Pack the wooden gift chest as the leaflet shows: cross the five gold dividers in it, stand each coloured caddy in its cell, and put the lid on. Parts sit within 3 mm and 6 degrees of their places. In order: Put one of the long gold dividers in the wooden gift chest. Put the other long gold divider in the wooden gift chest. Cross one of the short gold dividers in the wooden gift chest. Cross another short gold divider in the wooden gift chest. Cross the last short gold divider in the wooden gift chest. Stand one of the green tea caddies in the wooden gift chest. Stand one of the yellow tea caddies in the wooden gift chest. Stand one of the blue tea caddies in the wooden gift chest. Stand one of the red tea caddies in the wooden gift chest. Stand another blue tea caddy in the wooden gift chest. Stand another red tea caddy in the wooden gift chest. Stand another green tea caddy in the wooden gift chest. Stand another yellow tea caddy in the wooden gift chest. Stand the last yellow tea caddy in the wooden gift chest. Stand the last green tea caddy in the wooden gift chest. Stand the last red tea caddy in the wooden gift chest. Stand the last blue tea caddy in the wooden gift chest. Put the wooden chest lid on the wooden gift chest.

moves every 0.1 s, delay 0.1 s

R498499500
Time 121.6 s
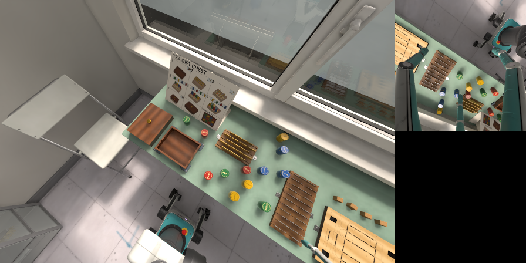C568 R576620182500600500413500549175t500404700i583548700m417548700e547575101

B501500505
B503500518
R499499500 B505501535
B508501550
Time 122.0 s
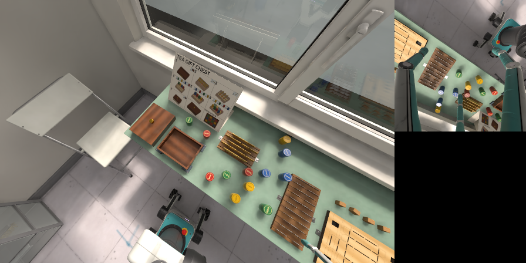C568 R576620183500600500413500549175t500404700i583548700m417548700e547575102

B510502560
B511502566
B510502566
B509501561
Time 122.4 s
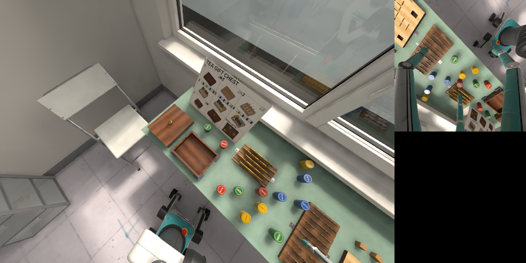C568 R576620182500600500413500549175t500404700i583548700m417548700e547575101

B508501550
B506500534
B503500517
hold
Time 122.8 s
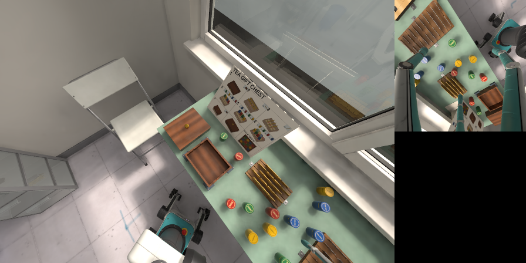C568 R576620182500600499413500549175t500404700i583548700m417548700e547575101

hold
hold
hold
hold
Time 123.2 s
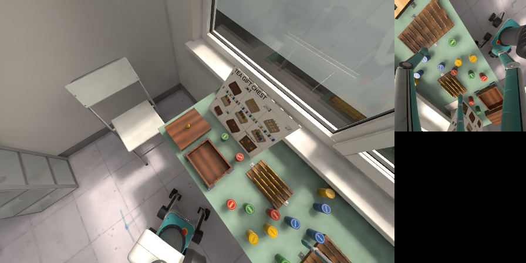C568 R576620182500600500413500549175t500404700i583548700m417548700e547575101

R498497499
R497491498e499493498
R497482497501500499500e497482496
R496472496e495471495
R497466496e495465496
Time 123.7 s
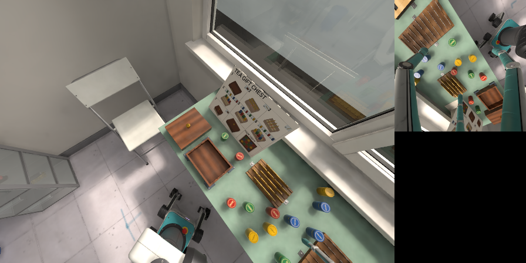C568 R578620185500600500413500549175t500404700i583548700m417548700e547574104

R498466498e497464498
R499470500e499465499
R499472500e500466499
R499473501e500466499
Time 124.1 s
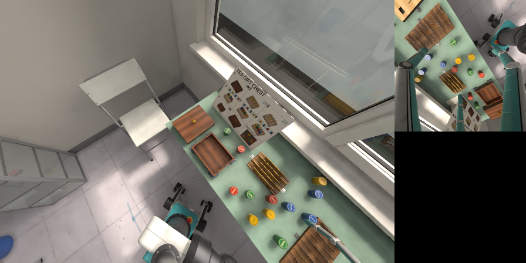C568 R585623198500600501413500549175t500404700i583548700m417548700e553574117

R499473501e500466500
R499475502e501466501
R500480503500500500500e503467501
R501489503e504476502
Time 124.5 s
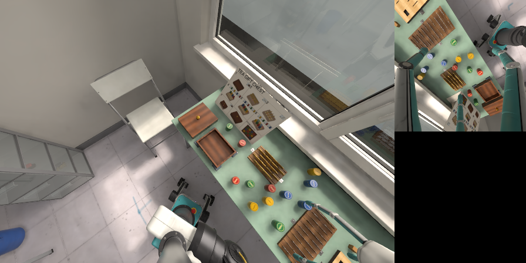C568 R593626212500600500413500549175t500404700i583548700m417548700e560574131

hold
R500500502500500500500
R499499501
R498497500500500500500
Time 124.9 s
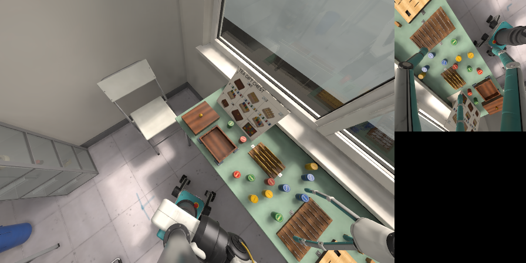C568 R596630218500600500413500549175t500404700i583548700m417548700e564576137

hold
hold
hold
R499499498
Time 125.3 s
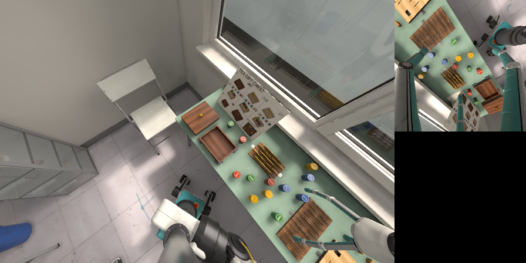C568 R596630218500600500413500549175t500404700i583548700m417548700e563575137

R501501495501500501500
R504503492502500501500
R507506489504500502500
R509509487505501503500
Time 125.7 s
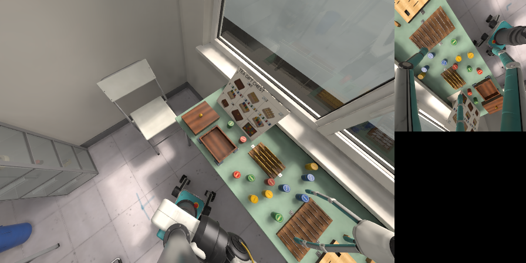C568 R598631216498600502413498549175t500404700i583548700m417548700e564578134

R510512485506500504500
R512516484506500505500
R513520483507499506500e520538477
R514525484508498506500e523544477
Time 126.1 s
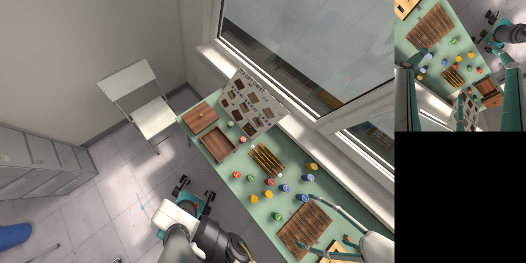C568 R602636212493599509413489548175t500404700i583548700m417548700e568587127

R514529487508497507500e525549478
R513534491508496507500e527552482
R510537497508494508500e529555486
R508540503509492507500e531558491
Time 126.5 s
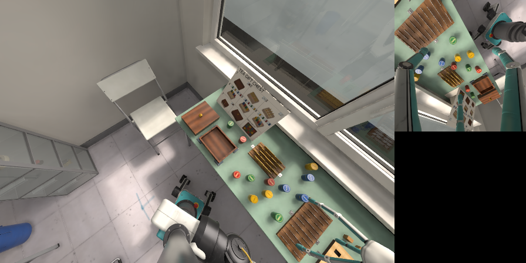C568 R606647209483597519413477543175t500404700i583548700m417548700e577604120

R506542509509490507500e533559497
R503542517508488507500e535559504
R499542525507486506500e538557514
R495540532506484505500e539554522
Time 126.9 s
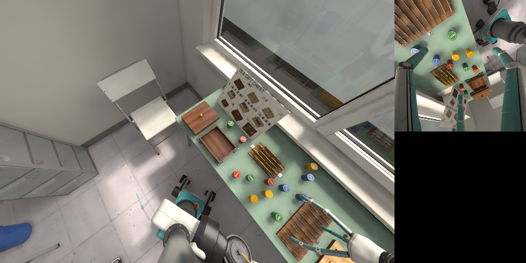C568 R607662214472592526411465528175t500404700i583548700m417548700e588624120

R491537538506482503500e538550528
R488532543505480501500e538544535
R485528547505479499500e536536540
R482523549504478497500e535527546
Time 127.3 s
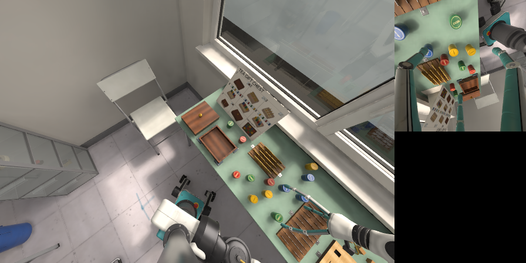C568 R603674228464590524408461505175t500404700i583548700m417548700e600639131

R480518549503478496500e532518548
R478513548501478494500
R478510546501479492500e526504552
R478506543500479490500
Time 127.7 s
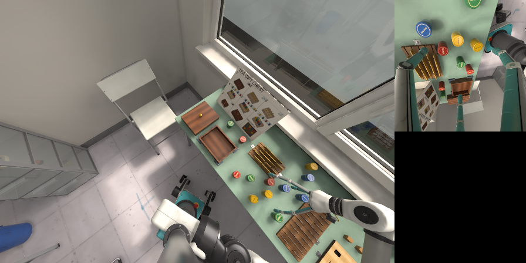C568 R597680244464592517408467480175t500404700i583548700m417548700e611644149

R480503539500480489500
R481500536499481488500e515490549
R484498533499483487500e510474540
R487495528498484486500e506466536
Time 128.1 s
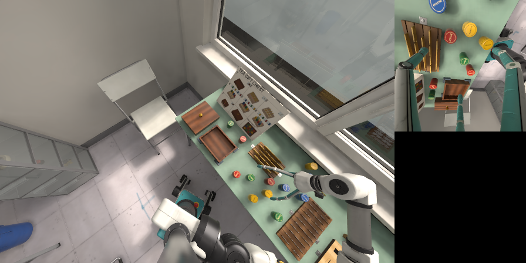C568 R591682256473596508411478460175t500404700i583548700m417548700e617642167

R489494523498486486500e503466532
R491493520498487486500e501469528
R494493516498489487500e500475525
R496493513499491489500e499479520
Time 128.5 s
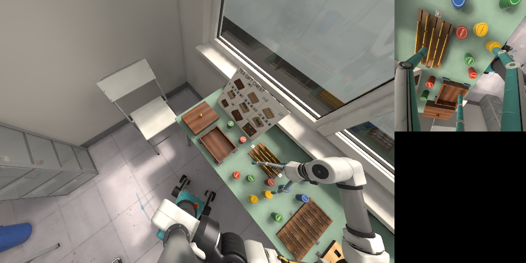C568 R590680262488599503416491446175t500404700i583548700m417548700e618630177

R497493511499493490500
R498494508499495492500
R498495505499496493500
R499496504499497496500
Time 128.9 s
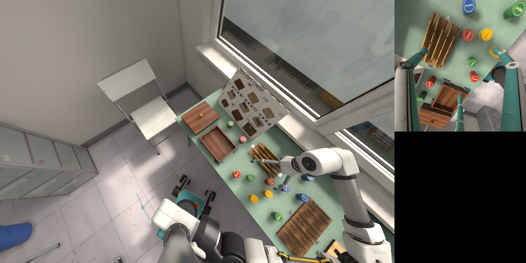C568 R591679266498600500420498441175t500404700i583548700m417548700e618626183

Re497492501
R498497501500499499500
R498498500
hold
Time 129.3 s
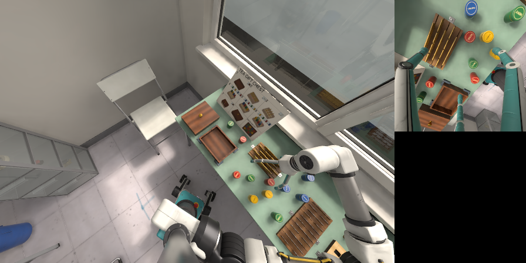C568 R590678266500600500421500439175t500404700i583548700m417548700e617623183

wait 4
R498498500
hold
hold
R502502502t500505500i495497500m505497500
R506507505t500511500i491495500m509495500
R509511508t500512500i490494500m510494500
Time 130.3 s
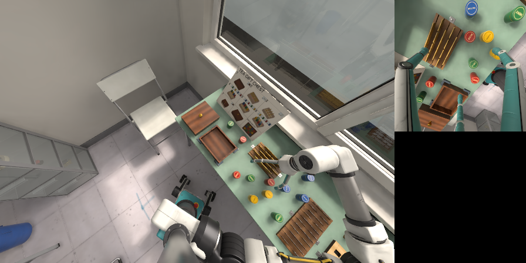C568 R591678267500600500421500439171t500408700i579546700m421546700e617623184

R510512509t500511500i491495500m509495500
R510512509t500511500i490495500m510495500
R511512509500501499500t500511500i491495500m509495500
R511512509t500511500i491494500m509494500
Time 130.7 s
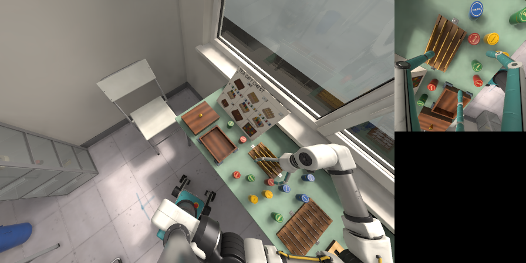C568 R594682270500600500421500439139t500425700i566538700m434538700e617624185

R511512509t500511500i491494500m509494500
R510512509t500511500i490494500m510494500
R511512508t500511500i490495500m510495500
R511512508t500511500i490495500m510495500
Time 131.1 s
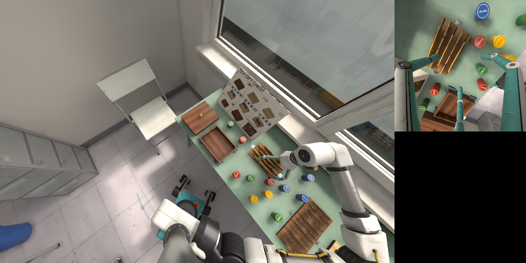C568 R599687273500600500420500440109t500440700i553530700m447530700e617626187

R510513508t500511500i490494500m510494500
R509514508t500512500i490494500m510494500
R508515507t500512500i490494500m510494500
R507515506t500512500i490494500m510494500
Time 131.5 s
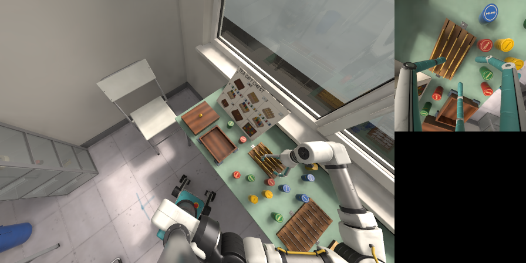C568 R602692276500600500420500440078t500456700i540523700m460523700e618627189

R506516505t500512500i489494500m511494500e501505502
R504517505t500513500i489494500m511494500e501505502
R503518503t500513500i489494500m511494500e501505501
R502518502t500512500i489494500m511494500e501506501
